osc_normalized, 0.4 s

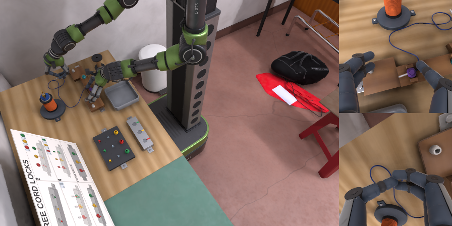R 506 -267 32, 12 -2 -99, -92 38 -12, 0, tips 0 -4 129, 12 3 131, -12 4 131. L 432 -70 51, 69 -18 -71, -36 -93 -11, 80, tips 0 49 146, 12 -48 146, -12 -48 146. Base. Camera 567 781 1018, -33 -45 -83, -81 58 0

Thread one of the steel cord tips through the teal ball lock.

[-0.008, 0.007, 0.090, 0.066, -0.137, -0.718, 1.00, 0.000, 0.000, 0.000, 0.000, 0.000, 0.000, 0.000, 0.000, 0.000, 0.000, 0.000, 0.000, 0.000, 0.000, 0.000, -0.28, 0.000, 0.000, 0.000, 0.000, 0.000, 0.000, 0.000, 0.000, 0.000, 0.000, 0.000, 0.000]
